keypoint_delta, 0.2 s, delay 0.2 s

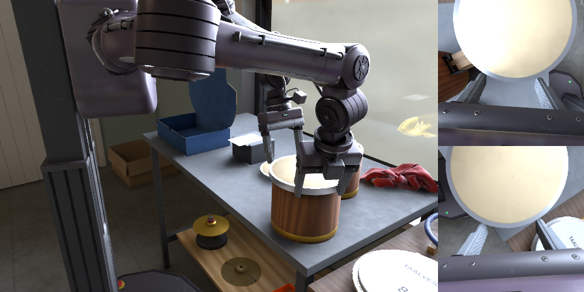R 204 355 628, -1 94 34, 100 0 2, 80. L 165 355 809, 12 95 -29, -92 0 -38, 80. Base. Camera 507, -1 37 93, 100 3 0

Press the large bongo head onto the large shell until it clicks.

R501505492504500502495500504 L498505508505498499497498495 B500500500
